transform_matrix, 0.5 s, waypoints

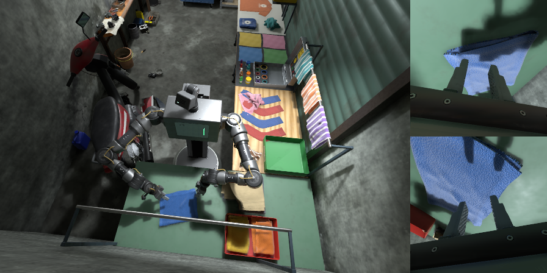R 511 -152 879, 10 48 -87, -64 -64 -42, 39. L 466 67 880, 33 -35 -88, 93 -5 37, 35. Base. Camera 769 122 2278, -48 -3 -88, -9 100 2
right matrix: 0.761 -0.641 0.098 0.511 -0.600 -0.639 0.480 -0.152 -0.245 -0.425 -0.872 0.879; gripper: 0.039
left matrix: 0.176 0.926 0.333 0.466 0.937 -0.054 -0.346 0.067 -0.302 0.373 -0.877 0.880; gripper: 0.035
base: 0.000 0.000 0.000

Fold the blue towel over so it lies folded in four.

right matrix: 0.937 -0.331 0.111 0.495 -0.347 -0.840 0.417 -0.113 -0.045 -0.429 -0.902 0.875; gripper: 0.040
left matrix: 0.391 0.871 0.297 0.496 0.900 -0.295 -0.321 0.070 -0.191 0.393 -0.899 0.877
